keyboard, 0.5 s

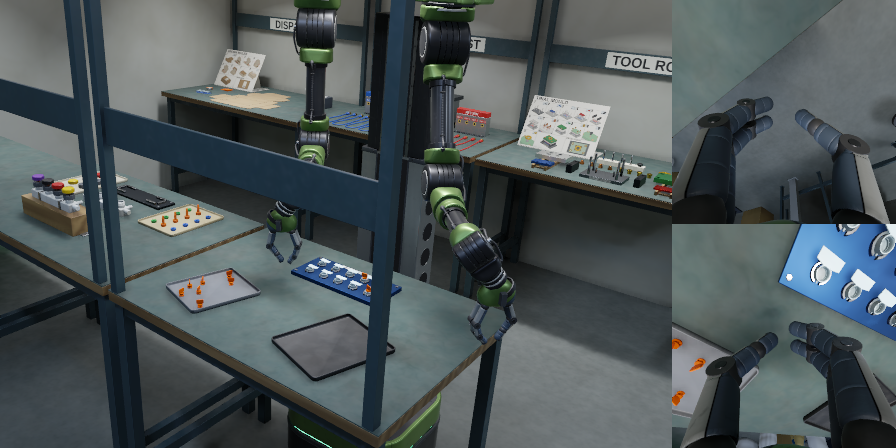R -117 824 1782, 12 99 -2, 98 -12 -14, 12, tips 0 -15 146, 12 14 147, -12 14 147. L 406 815 1359, 0 100 0, 98 0 20, 24, tips 0 21 145, 12 -20 147, -12 -20 146. Base. Camera 1727, 2 37 93, 100 -4 0

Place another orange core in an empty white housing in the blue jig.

R> a123 f15 w4 e34 x1 L> x1
